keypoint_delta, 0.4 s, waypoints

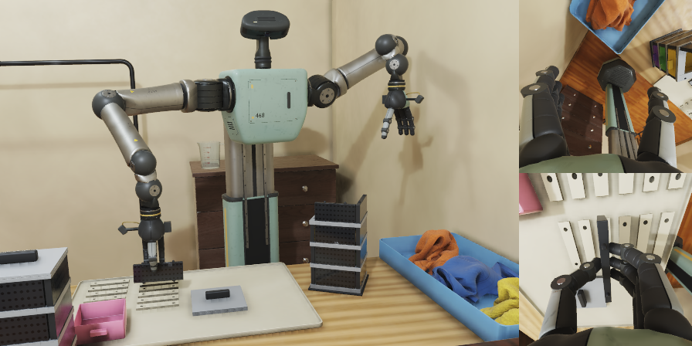R -331 507 1374, 0 100 0, -17 0 99, 6, tips 0 -13 143, 23 11 146, 0 11 146, -23 11 146. L 476 162 1696, 0 100 0, -72 0 -69, 126, tips 0 76 145, 23 -74 147, 0 -74 147, -23 -74 147. Base. Camera 607, -1 17 99, 100 3 0

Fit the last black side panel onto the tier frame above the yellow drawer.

R610442520492501512511500499t500521489i500488495m500489495r500487494 L501500500 B500500500
